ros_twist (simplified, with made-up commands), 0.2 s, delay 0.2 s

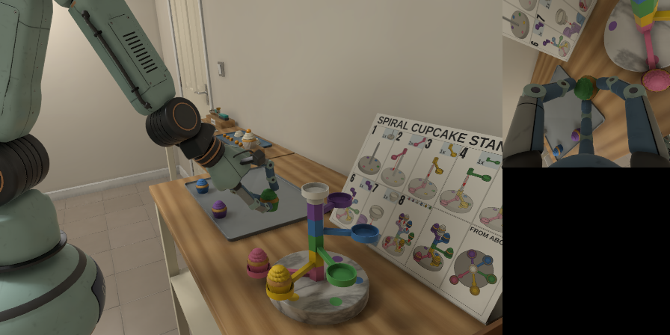R 450 -136 1032, 67 0 -74, -74 0 -67, 36, tips 0 -26 146, 23 13 146, -22 13 147. Base. Camera 140 -759 1344, 39 86 -33, 90 -44 -8

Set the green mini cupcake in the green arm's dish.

twist: {linear: {x: -0.076, y: -0.260, z: 0.001}, angular: {x: 0.00, y: 0.02, z: -0.39}}
gripper: {position: 0.021}
thumb: {thumb_x: 0.000, thumb_y: 0.000, thumb_z: 0.000}
index: {index_x: 0.000, index_y: 0.000, index_z: 0.000}
middle: {middle_x: 0.000, middle_y: 0.000, middle_z: 0.000}
cmd_vel: {linear: {x: 0.000, y: 0.000}, angular: {z: 0.00}}
